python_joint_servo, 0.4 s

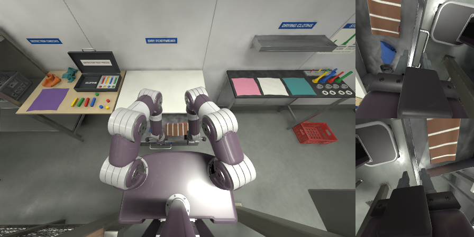R joints -21 60 32 106 0 -29 -69, 319 -85 904, 18 7 -98, 98 0 18, 34. L joints -15 51 49 96 -3 -26 -71, 315 111 903, 16 -7 -98, -99 -1 -16, 34. Torso joints 930. Base. Head 0 60. Camera -4 0 1789, 50 0 -86, 0 -100 0
right.servo_j([-0.373, 1.054, 0.565, 1.843, -0.001, -0.505, -1.205])
right.gripper.move(0.034)
left.servo_j([-0.270, 0.897, 0.847, 1.674, -0.060, -0.447, -1.239])
left.gripper.move(0.034)
torso.move(0.930)
base.move(0.000, 0.000, 0.000)
head.move(-0.001, 1.048)

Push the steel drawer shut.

right.servo_j([-0.376, 1.051, 0.569, 1.848, 0.001, -0.512, -1.204])
left.servo_j([-0.273, 0.893, 0.851, 1.680, -0.057, -0.454, -1.239])
